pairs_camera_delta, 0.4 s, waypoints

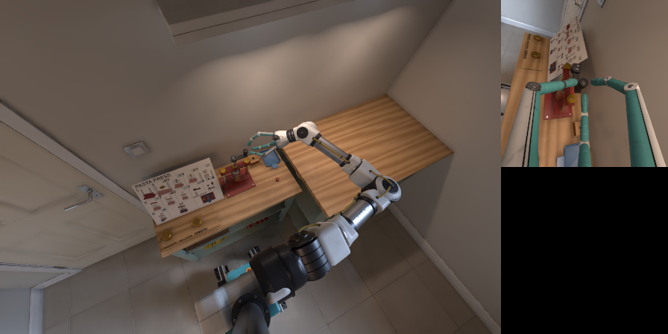R 6 -95 1032, -84 22 49, 5 -87 48, 31, tips 0 -23 199, 19 11 199, -18 11 199. Camera 1212, -1 -49 -87

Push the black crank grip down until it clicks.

position x=-20 y=-9 z=-13 rotation rx=-1.7 ry=+22.3 rz=-11.9 grip=+6 thumb thumb_x=+0 thumb_y=-2 thumb_z=+1 index index_x=+3 index_y=+1 index_z=+1 middle middle_x=-3 middle_y=+1 middle_z=+1
